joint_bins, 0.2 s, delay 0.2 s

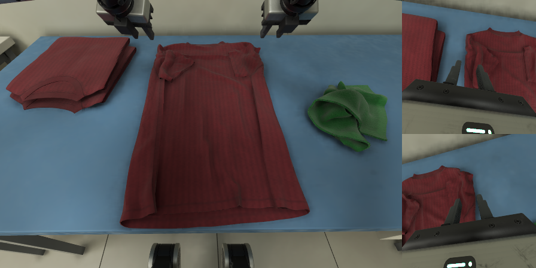R joints 107 34 -110 76 -101 55 48, 662 -200 928, 62 2 -78, 3 -100 0, 36. L joints 106 32 -107 78 -101 54 44, 654 165 927, 62 -9 -78, -15 -99 0, 36. Torso joints 291. Base. Head 0 52. Camera 115 0 1157, 62 0 -79, 0 -100 0

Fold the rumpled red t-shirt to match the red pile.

115 112 129 109 125 119 126 83 115 115 130 115 127 114 114 70 128 128 128 128 128 128
